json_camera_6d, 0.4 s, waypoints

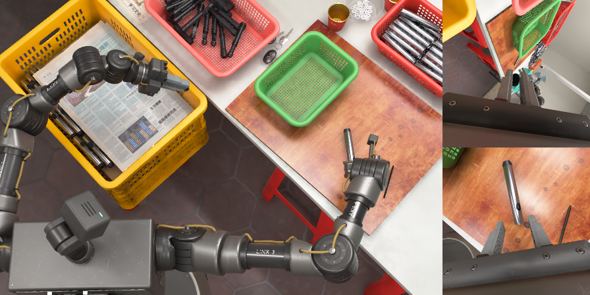R 402 53 1853, 0 -7 100, 100 -8 0, 42. L -110 -180 1827, 88 21 41, 46 -54 -71, 14. Camera 1867, -4 -34 -94
{"right": {"position": [0.402, 0.053, 1.853], "rotation": [-0.084, -0.994, -0.067, 0.996, -0.084, -0.002], "gripper": 0.042}, "left": {"position": [-0.110, -0.180, 1.827], "rotation": [-0.072, -0.818, 0.571, 0.460, -0.535, -0.708], "gripper": 0.014}}

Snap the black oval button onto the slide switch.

{"right": {"position": [0.405, 0.064, 1.918], "rotation": [-0.084, -0.994, -0.067, 0.996, -0.084, -0.008], "gripper": 0.042}, "left": {"position": [-0.111, -0.180, 1.826], "rotation": [-0.051, -0.840, 0.540, 0.464, -0.498, -0.732], "gripper": 0.011}}
